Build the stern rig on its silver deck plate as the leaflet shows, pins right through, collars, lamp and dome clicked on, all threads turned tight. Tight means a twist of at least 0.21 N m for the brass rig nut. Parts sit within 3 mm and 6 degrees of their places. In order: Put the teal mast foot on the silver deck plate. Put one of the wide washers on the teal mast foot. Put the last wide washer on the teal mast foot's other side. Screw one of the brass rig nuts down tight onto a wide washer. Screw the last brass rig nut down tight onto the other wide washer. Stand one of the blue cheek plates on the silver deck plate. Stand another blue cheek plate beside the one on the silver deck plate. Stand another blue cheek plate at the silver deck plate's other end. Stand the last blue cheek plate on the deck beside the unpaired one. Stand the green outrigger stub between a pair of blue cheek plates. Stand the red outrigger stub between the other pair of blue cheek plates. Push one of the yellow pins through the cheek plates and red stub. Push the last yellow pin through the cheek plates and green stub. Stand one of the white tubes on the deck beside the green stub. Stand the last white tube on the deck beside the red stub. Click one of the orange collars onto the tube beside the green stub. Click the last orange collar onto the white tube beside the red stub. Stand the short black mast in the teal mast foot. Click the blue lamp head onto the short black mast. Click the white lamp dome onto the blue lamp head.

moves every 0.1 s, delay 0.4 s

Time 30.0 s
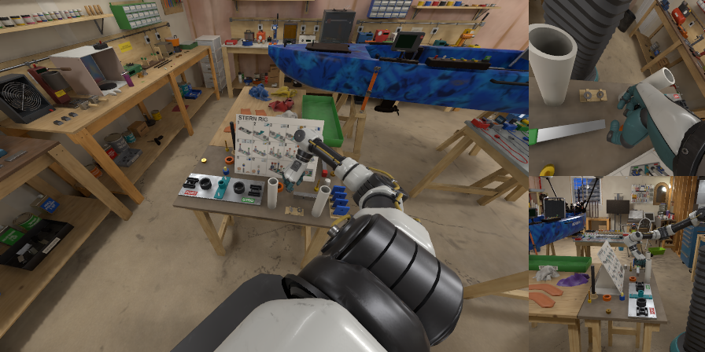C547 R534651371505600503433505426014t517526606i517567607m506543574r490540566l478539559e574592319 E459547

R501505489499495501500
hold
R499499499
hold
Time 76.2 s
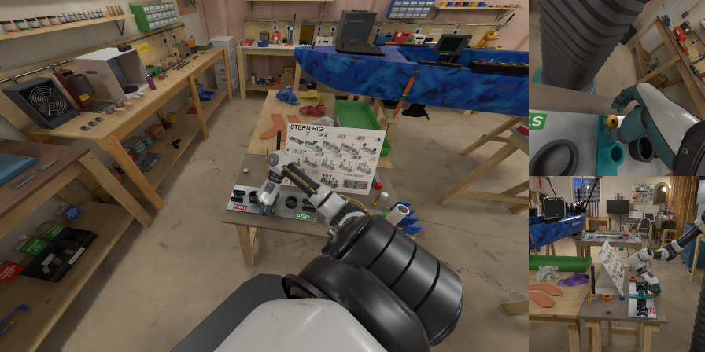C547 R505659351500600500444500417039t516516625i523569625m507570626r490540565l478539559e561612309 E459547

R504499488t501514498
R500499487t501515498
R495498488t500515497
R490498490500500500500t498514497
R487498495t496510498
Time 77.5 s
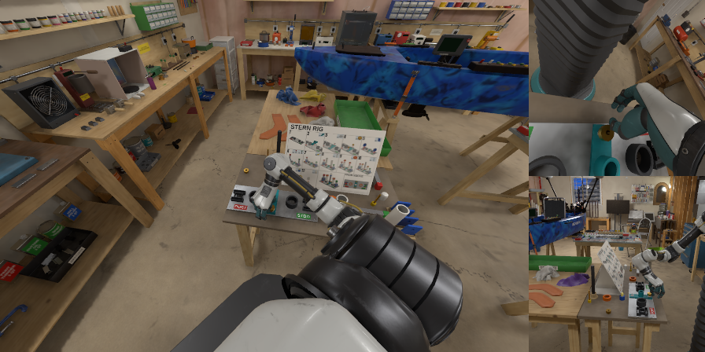C547 R501659348500600500444500417019t515535622i523569625m507570626r490540565l478539559e559614307 E459547

R513500500t504488502
R513499495t507492502
R511498490t509497501
R506498487t508502501
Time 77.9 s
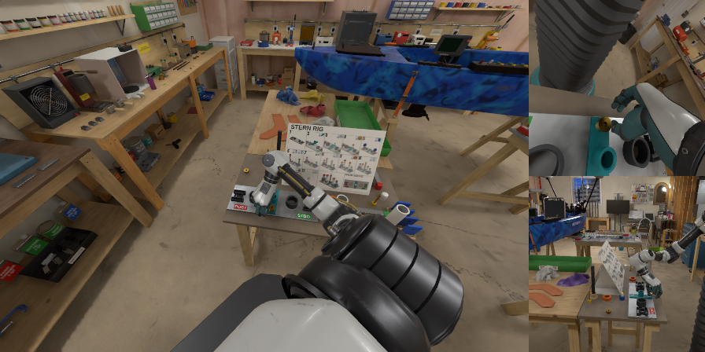C547 R502659351500600500444500417024t510530623i523569625m507570626r490540565l478539559e557614309 E459547

R501499487t505505500
R496499489t502507500
R492499492t499508499
R488498496t497509499
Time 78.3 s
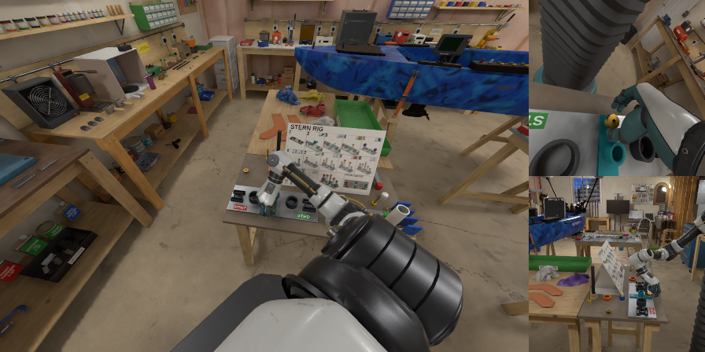C547 R506659350500600500444500417039t514515625i523569625m507570626r490540565l478539559e562612308 E459547

R486498500t495507499
R486498504t492507499
R487498508
R490499509t486501499
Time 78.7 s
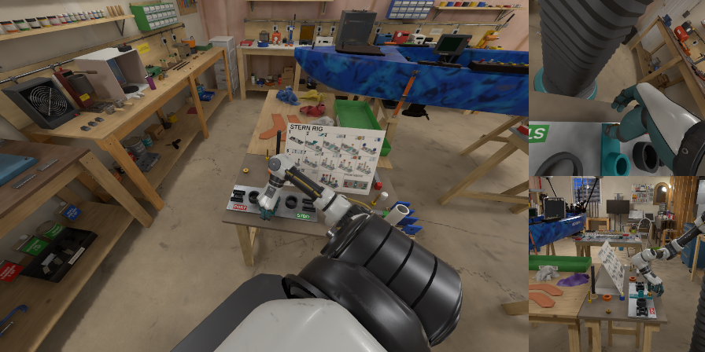C547 R505660346500600500444500417035t521520625i523569625m507570626r490540565l478539559e564612307 E459547

R495500507t486495500
Rt489491501
Rt493489502
Rt498490502
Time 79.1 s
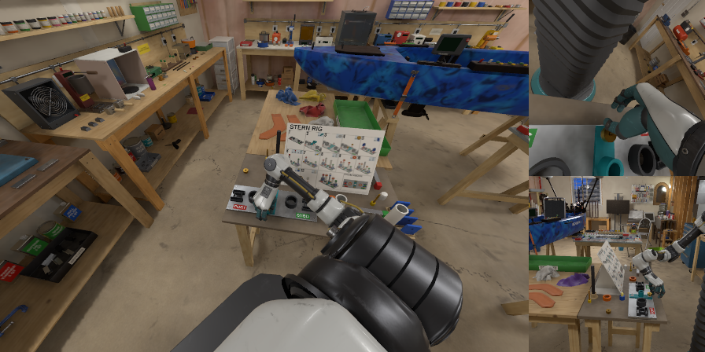C547 R501659347500600500443500418022t523532623i523569625m507570626r490540565l478539559e559615307 E459547

Rt502492501
Rt504493501
Rt506494501
R501499503t508495501
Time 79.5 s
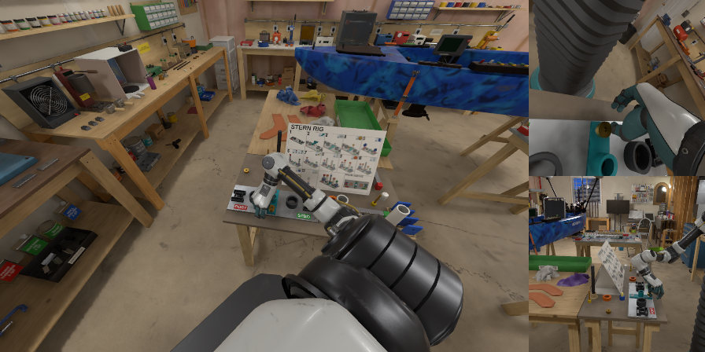C547 R501660349500600500444500417026t508528623i523569625m507570626r490540565l478539559e558615307 E459547

R502499507t509495501
R505499508t509495501
R508499506t508495501
R512499503t508496501
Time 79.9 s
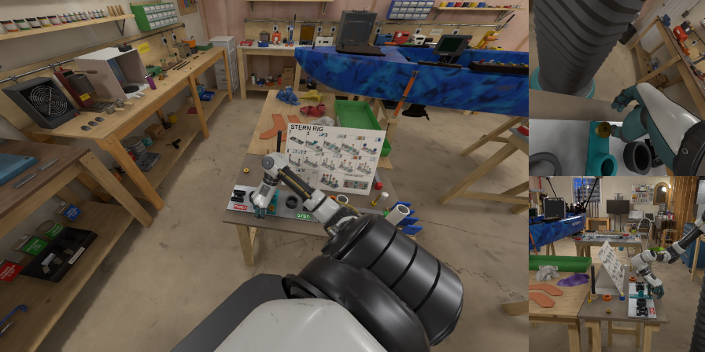C547 R500659349500600500444500417030t508524624i523569625m507570626r490540565l478539559e557615307 E459547

R513499499t509498501
R512499494t509501501
R510499490t508505500
R506498487t506508499
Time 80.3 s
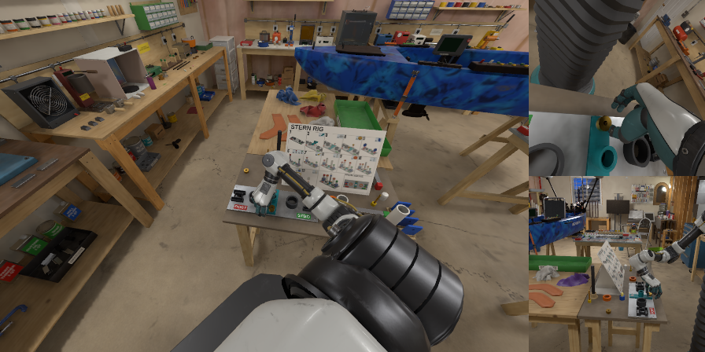C547 R502660351500600500444500417033t511522624i523569625m507570626r490540565l478539559e557614309 E459547

R501498487t502509499
R496498489t499508499
R492499493t496506499
R489499497t495504499
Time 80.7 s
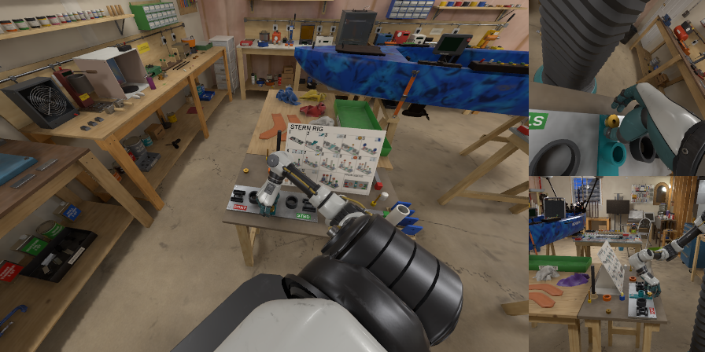C547 R506660350500600500444500417037t520518625i523569625m507570626r490540565l478539559e563611308 E459547

R487499500t493504499
R487499504t491502500
R488499509t489499500
R492499512t488495501
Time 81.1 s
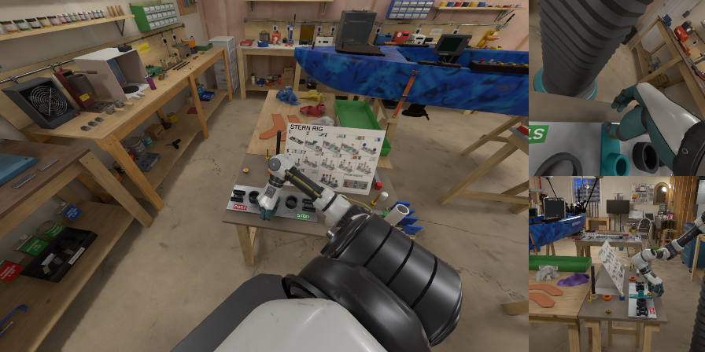C547 R505660347500600500444500417031t522524625i523569625m507570626r490540565l478539559e564612307 E459547

R498500513t490491501
R504500515t494488502
R511500518t497487502
R516500513t501488502
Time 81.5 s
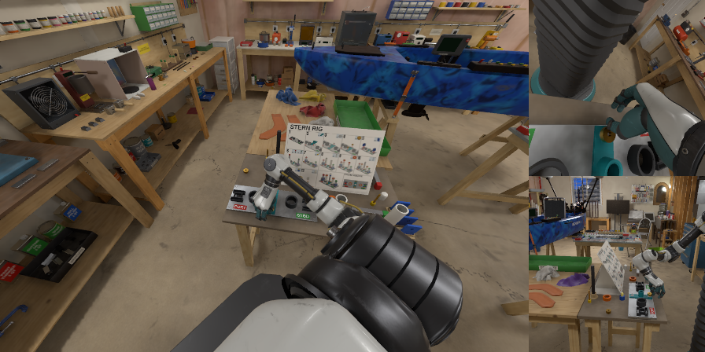C547 R501659347500600500443500418021t520534623i523569625m507570626r490540565l478539559e559615307 E459547

R515499503t504496501
R511499497t506499501
Rt507497501
R501499499t503501500
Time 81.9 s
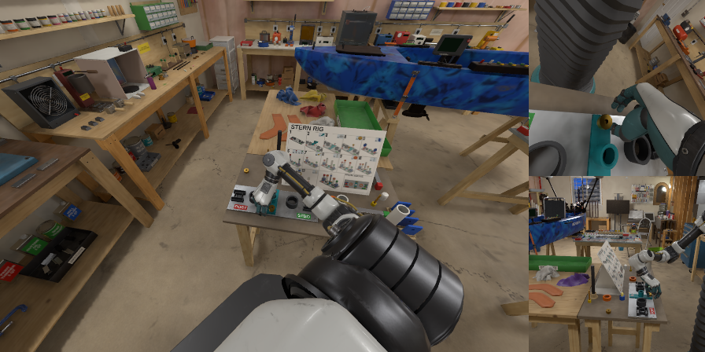C547 R503660353500600500444500417029t509525624i523569625m507570626r490540565l478539559e557614310 E459547

Rr500500501
hold
Rt500501500
hold
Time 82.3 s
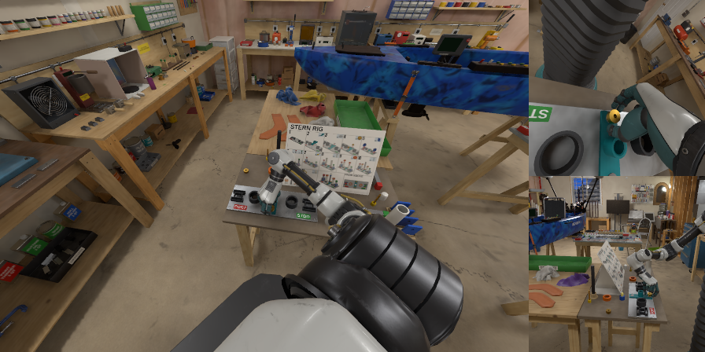C547 R507660354500600500444500417032t514522625i523569625m507570626r490540565l478539559e560612310 E459547

hold
R499499498
R499498490
R499498483
R499497482
R497498485t500506499
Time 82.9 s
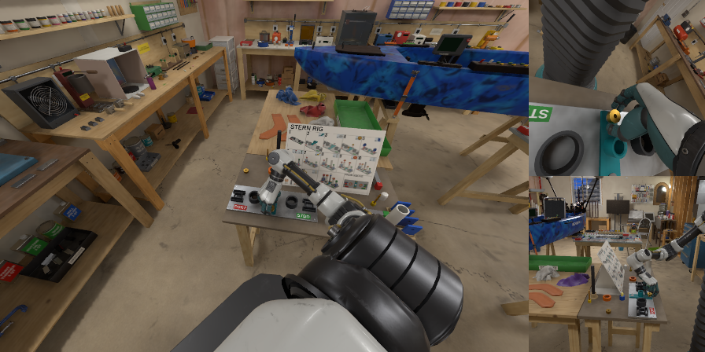C547 R507660354500600500444500417031t515524625i523569625m507570626r490540566l478539559e560611310 E459547

R493498488t500510498
R489498492t499512498
R486498496t497512498
R485498501t494511498
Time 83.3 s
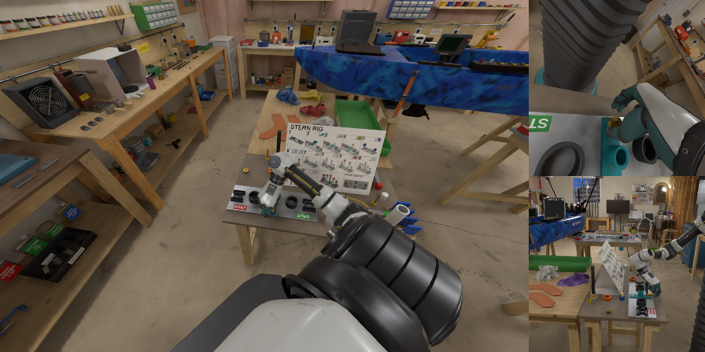C547 R507660349500600500444501417038t515517625i523569625m507570626r490540566l478539559e564611308 E459547

R485499506t491508498
R488499511t489501499
R494500513t491496501
R500500512t494492502
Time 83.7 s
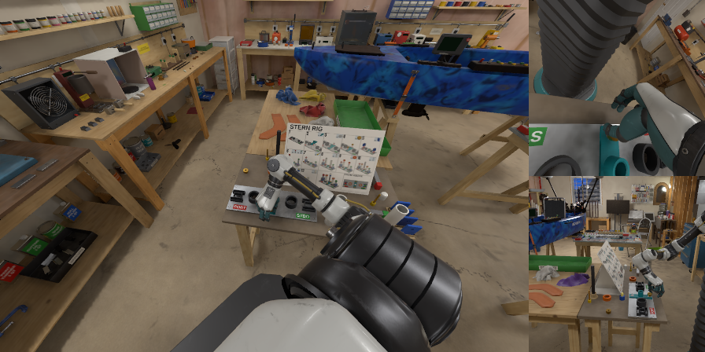C547 R504660346501600500443500418031t522524624i523569625m507570626r490540566l478539559e563613307 E459547

R505499509t498491502
R508499506t500491502
R510498501t503492502
R511499498t505493502
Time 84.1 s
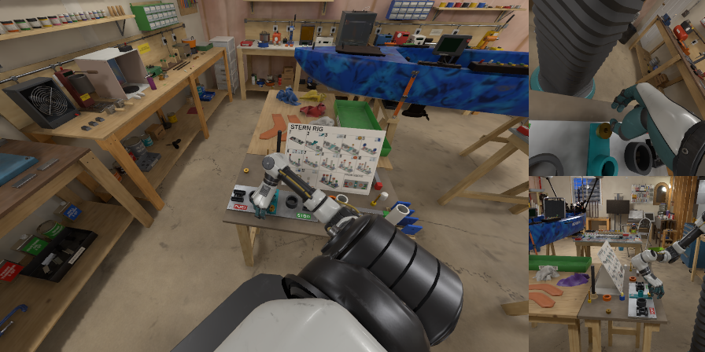C547 R501660349500600500444500417021t512534622i523569625m507570626r490540566l478539559e557615308 E459547

R508499497t508495501
R504499497t510499501
Rt510502500
R500498497t509505500
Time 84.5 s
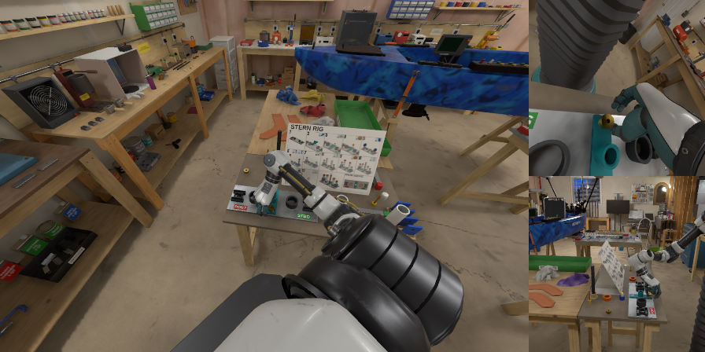C547 R503660352500600500444500417029t507526624i523569625m507570626r490540566l478539559e558614309 E459547

Rt508507499
Rt506508499
Rt505510499
Rt503511499
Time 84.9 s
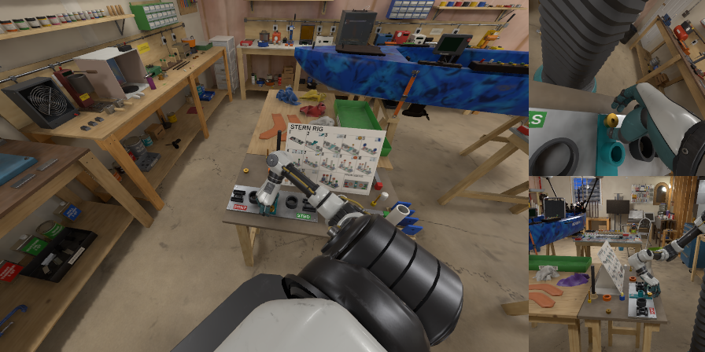C547 R505660351500600500444500417037t512517625i523569625m507570626r490540566l478539559e560612309 E459547

Rt503512498
Rt502513498
Rt502514498
Rt501515498
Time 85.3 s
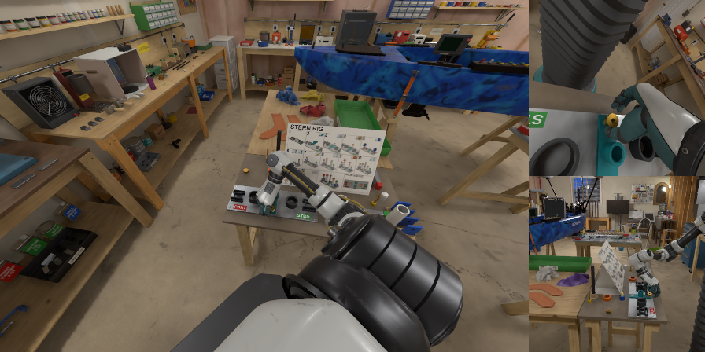C547 R505660351500600500444500417037t517517625i523569625m507570626r490540566l478539559e560612309 E459547

R500498499t501515497
R503499504t500513498i500499500m500498500
R504499504t499505499i500495500m500494500
Rt499500500
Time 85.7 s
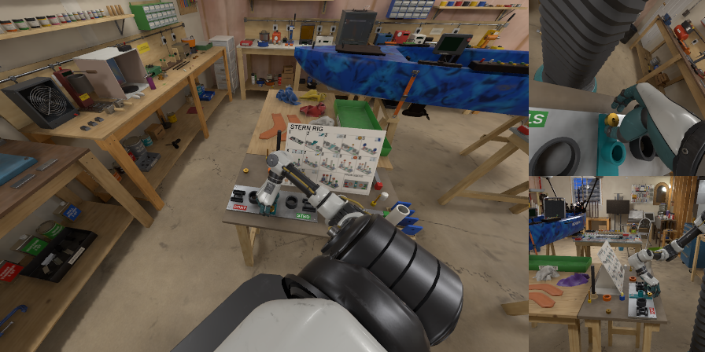C547 R505660351500600500444500417035t517519625i523569625m507570626r490540566l478539559e560612308 E459547

R500498499t499497500i500495500m500494500
Ri500495500m500494500
Ri500495500m500494500
R500499500t499502500i500499500m500498499
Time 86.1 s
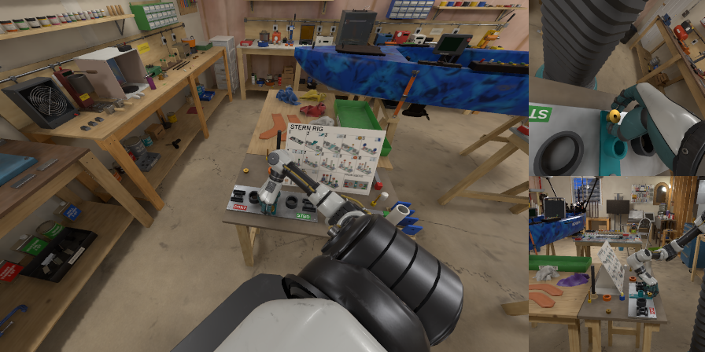C547 R507660353500600500444500417026t516526624i524566625m507566626r490540566l478539559e560612310 E459547

Rt500511498i499496498m499495497r500500498l501500499
Rt501522494i498491496m499490494r500500497l501500498
Rt503532488i498484494m499484492
Ri498484494r500500497l501500497
R499498499500507500500t504530488i497482493m499484492r500500497
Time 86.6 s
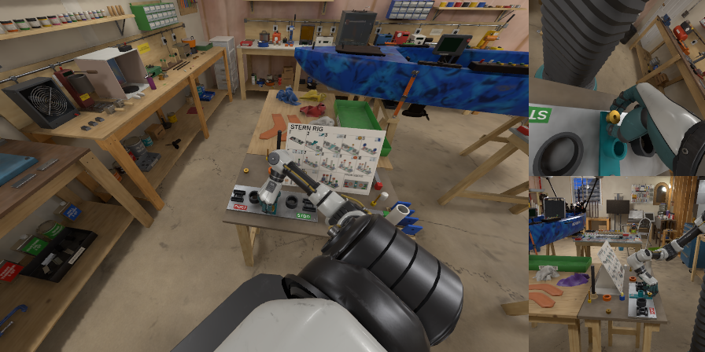C547 R507660354500600500444500417023t515524624i524563626m507562626r490540566l478539559e561612310 E459547

R499498499500519500500t503526491i497485495m499485494l500500498
R500498499500533500500t502520494i497488496m500489495r500500497l500500498
R500499499500542500500l500500498
R500499499500546500500t503526491i497485495m500487494r500501497l500501498
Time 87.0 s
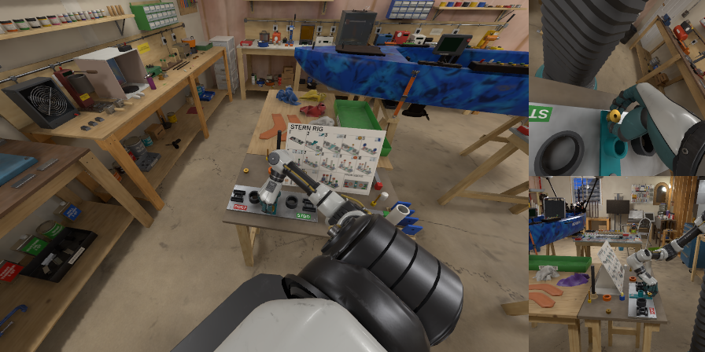C547 R507660354500600500443500418018t515528623i525562625m506561625r490540563l479540556e560612310 E459547

R501499499501547500500t504529489i497483494m500485493r500501497l500501498
R501499499501545500500t505531488l500501498
R500499499500540500500t506530488i497483493m500484492r500501498
R499499498500531501500l500501499
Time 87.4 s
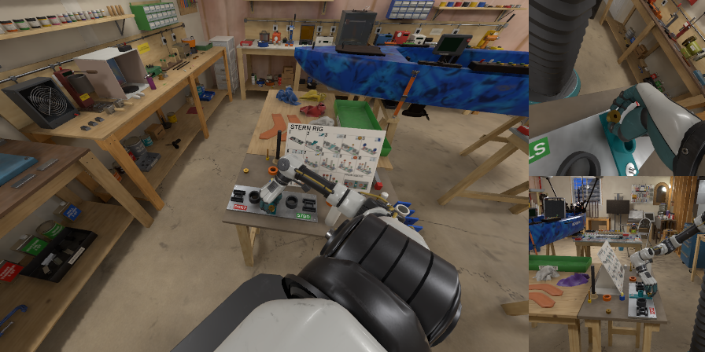C547 R507660354500600500412500452018t514528624i524562625m506560625r490540559l479540554e574605308 E459547

R499498498500517501500t508530488r499501499
hold
R500498498500501499500t511530488i497485494m497482491r499501499
hold
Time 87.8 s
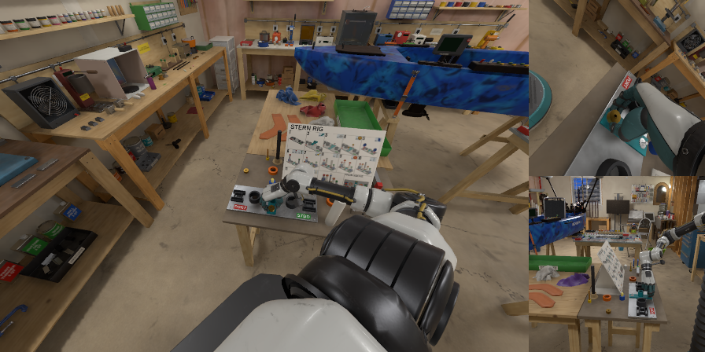C547 R507660354500600500400500509018t511528624i524561625m508561625r490541557l478541551e589592304 E459547

hold
R500499498500511499500
R500499498500522500500t511531487i497484494
R500499497500527500500
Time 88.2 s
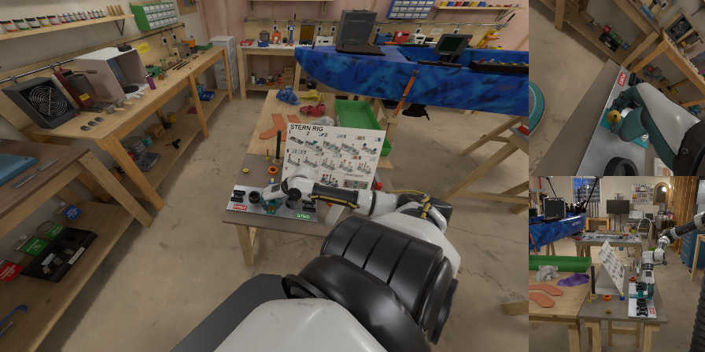C547 R506660354499600500402499519018t511528623i524561625m508561625r490542556l478542551e590590302 E459547

R500499497500526500500
R499498498500518499500
Rt512531488
hold
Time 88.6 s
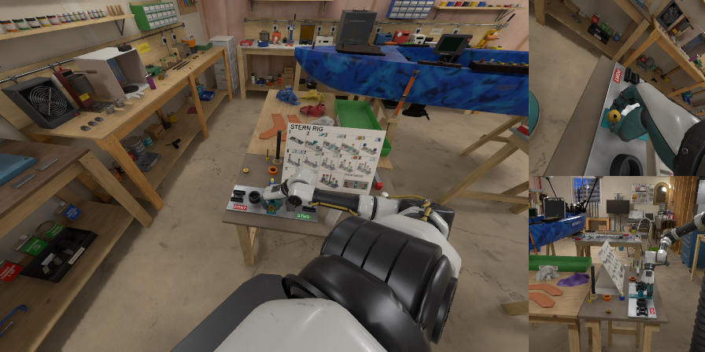C547 R507660354499600500407500536018t512528624i524561625m508561625r490543556l478542551e591592300 E459547

hold
R499499497500511500500
R499499497500522500500t513531487
R499499497500528500500
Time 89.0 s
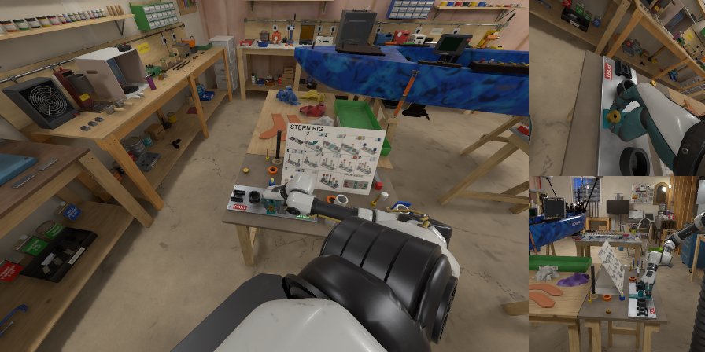C547 R506660354500600500416500554018t512529624i524561625m508561625r490543556l478542551e590598293 E459547

R499499497500527500500
R499499497500518500500
Rt515531487m497481490
hold
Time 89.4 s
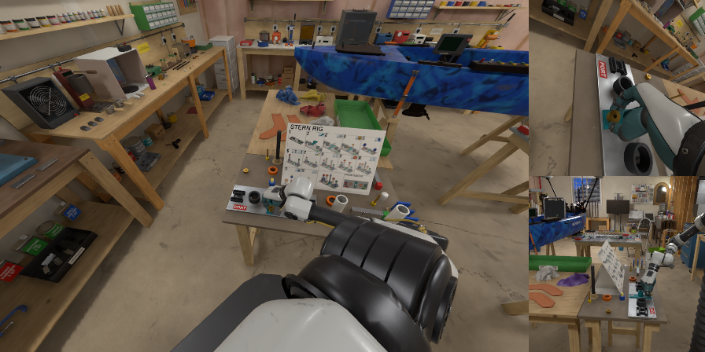C547 R506660354500600500427500568018t512528624i524561625m508561625r490543556l478542551e588603289 E459547

hold
R498499497499496499500t509517495i498492497m497490496
R498499497499491499500t499500500i500499500m499500500
R498499497499490500500t500498500i500502500m500502500
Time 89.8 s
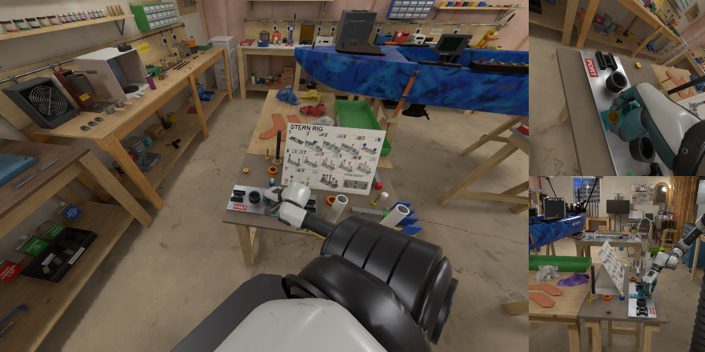C547 R507660354499600501442499581018t512529624i524561625m509562625r490543556l478542551e582612281 E459547

R499499497500491500500t500496500i500504500m501504500
R499499498500491500500t502493500i500508500m500508499r500499502l500499501
R499499499500490500500t503494500i500508500m499508499r500498506l500499503
R499499500500484500500t503498501i500505500m497506499r500499505
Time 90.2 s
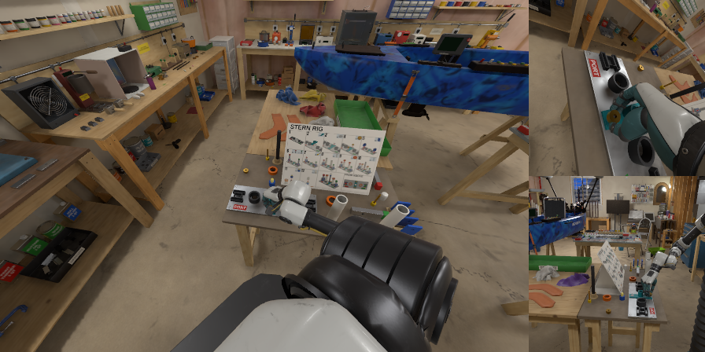C547 R506660354500600500435500576020t511527624i524562625m509563626r490543556l478542551e583610283 E459547

R499499500500477499500t502501501m498501500r500499503l501498505
R499499501500469499500i500499500m498498500r500500502l501500503
R499500501500465500500r500500502l500500503
R499499501500463500500r500500502l500500502
